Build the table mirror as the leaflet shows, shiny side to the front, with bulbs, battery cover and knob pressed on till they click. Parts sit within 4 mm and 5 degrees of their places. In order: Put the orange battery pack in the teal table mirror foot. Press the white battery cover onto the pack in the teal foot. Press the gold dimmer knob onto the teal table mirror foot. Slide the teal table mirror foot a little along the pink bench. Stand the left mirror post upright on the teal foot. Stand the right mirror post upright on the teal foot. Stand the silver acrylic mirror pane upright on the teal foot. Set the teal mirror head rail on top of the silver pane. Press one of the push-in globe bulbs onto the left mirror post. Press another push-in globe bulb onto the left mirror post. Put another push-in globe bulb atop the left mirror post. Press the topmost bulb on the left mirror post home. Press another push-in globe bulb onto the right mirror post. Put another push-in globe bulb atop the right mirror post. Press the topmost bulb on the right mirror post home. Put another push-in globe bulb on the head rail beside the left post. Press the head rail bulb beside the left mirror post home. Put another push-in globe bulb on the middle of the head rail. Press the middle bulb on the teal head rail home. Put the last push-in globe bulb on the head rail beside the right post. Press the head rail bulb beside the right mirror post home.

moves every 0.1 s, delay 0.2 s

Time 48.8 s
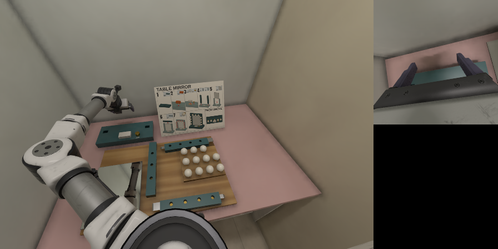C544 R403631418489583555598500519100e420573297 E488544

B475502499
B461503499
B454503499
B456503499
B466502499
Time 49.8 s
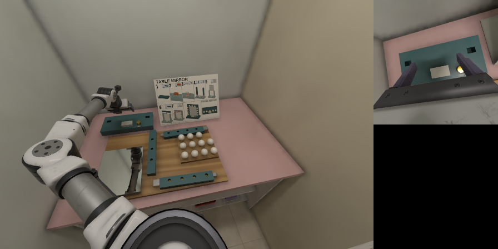C544 R403631418489583555598500519100e420573297 E488544

hold
hold
R508501494496503501460
R518500487493506502460
R526500481490509504460
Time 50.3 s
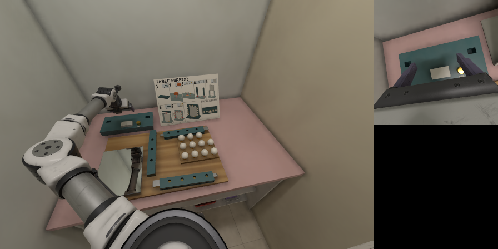C544 R403632418489583554598500519100e420573297 E488544

R531503477487511505500
R534506474486512506465
R535507472487512506500
R534507471487512506500
R534508469487512507500
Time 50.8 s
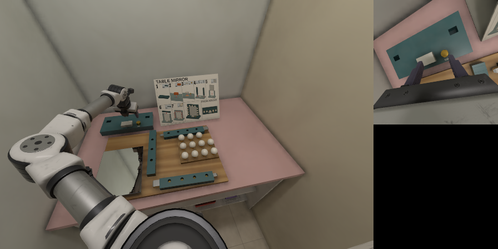C544 R419633406490592538599511499060e420566295 E488544

R535508468487513507500
R535506467487513506500
R535505466488513506500
R535504464488513506500
R535502463488513506500
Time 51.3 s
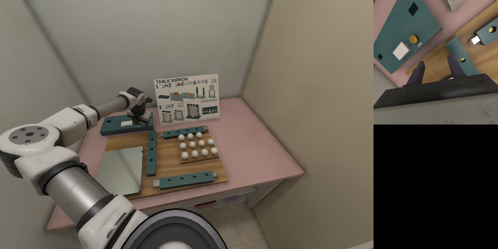C544 R438637389485597519594520472057e421558294 E488544

R534501463487514506500
R534500463487514506500
R534499463488513506500
R534500463488513505500e507498509
R533500464488514505500e505508511
